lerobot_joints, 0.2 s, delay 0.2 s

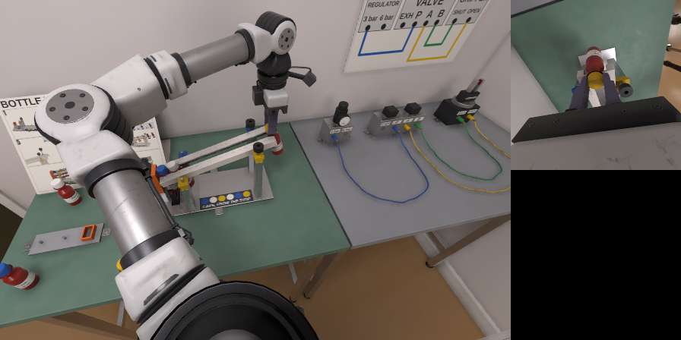R joints -33 107 83 97 72 94 24, 722 -160 240, 0 -1 -100, -100 0 0, 26. Torso joints 686. Base. Camera 246 -16 625, 64 -14 -75, -21 -98 0
{"j1.pos": -32.7, "j2.pos": 106.6, "j3.pos": 82.8, "j4.pos": 97.3, "j5.pos": 72.4, "j6.pos": 94.4, "j7.pos": 23.6, "grip.pos": 24, "t1.pos": 685.8, "forward.pos": 0.0, "left.pos": 0.0, "turn_left.pos": 0.0}

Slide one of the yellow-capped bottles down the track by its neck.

{"j1.pos": -35.0, "j2.pos": 105.9, "j3.pos": 83.0, "j4.pos": 98.8, "j5.pos": 73.0, "j6.pos": 93.9, "j7.pos": 24.6, "grip.pos": 34, "t1.pos": 685.8, "forward.pos": 0.1, "left.pos": 0.1, "turn_left.pos": 0.0}
